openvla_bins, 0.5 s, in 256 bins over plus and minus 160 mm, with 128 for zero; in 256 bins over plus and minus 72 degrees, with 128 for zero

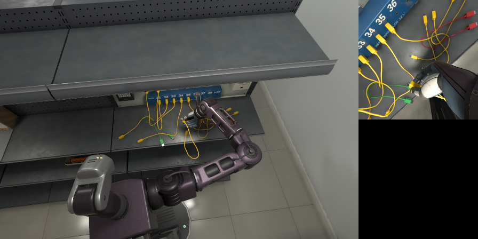R 25 4 948, -86 30 41, 49 27 83, 8, tips 14 30 104, 18 51 106, 3 50 106, -11 41 101, -23 45 92. Base. Camera 2001, -1 -50 -87

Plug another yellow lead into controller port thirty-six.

130 128 129 128 128 128 0 128 128 128 128 128 128 128 128 128 128 128 128 128 128 128 116 48 128
